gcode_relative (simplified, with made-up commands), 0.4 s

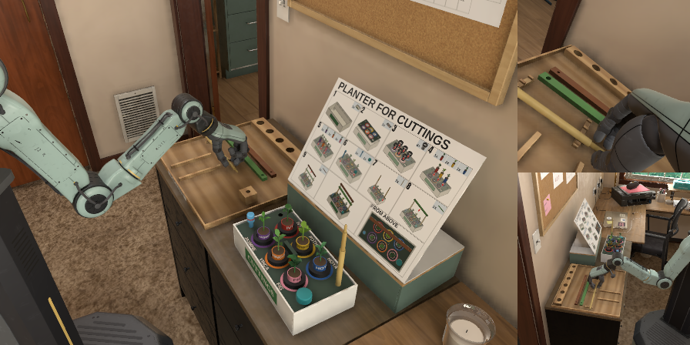R 472 -418 794, 0 0 -100, 58 -82 0, 13, tips 19 40 149, 30 72 150, 8 72 150, -13 49 80. Base. Camera -651 -656 1604, 79 10 -60, 11 -99 -2

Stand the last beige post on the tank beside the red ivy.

G91 G1 X0.3 Y-0.5 Z-6.8 A0.0 B0.0 C0.0 S0.0
M100 (thumb) 0.1 5.2 0.0
M100 (index) 0.1 -6.6 -0.9
M100 (middle) 0.0 -4.8 -0.7
